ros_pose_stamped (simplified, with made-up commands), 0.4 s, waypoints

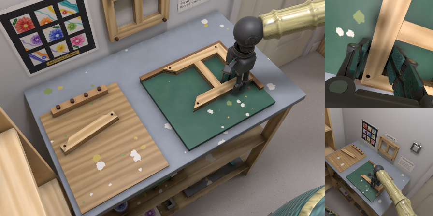R 567 -316 47, -1 0 -100, 98 -17 -1, 47. Base. Camera 232 304 890, 41 -36 -84, -66 -75 0
pose: {position: {x: 0.5672, y: -0.3156, z: 0.0468}, orientation: {x: -0.766, y: -0.642, z: 0.004, w: 0.003}}
gripper: {position: 0.0467}
base: {forward: 0.0000, left: 0.0000, turn_left: 0.000}

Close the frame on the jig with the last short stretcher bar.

pose: {position: {x: 0.5663, y: -0.3159, z: 0.0511}, orientation: {x: -0.767, y: -0.642, z: 0.003, w: 0.003}}
base: {forward: -0.0001, left: 0.0000, turn_left: 0.000}
